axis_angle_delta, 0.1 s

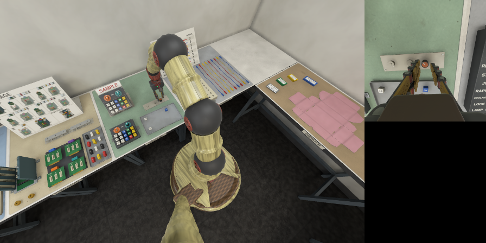R 646 -106 54, 0 0 -100, -14 -99 0, 31. Camera 29 151 885, 35 -28 -89, -62 -79 0

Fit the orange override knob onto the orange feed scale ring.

position: 0.0 0.1 -1.2; rotation: -0.01 0.11 0.99 0.5
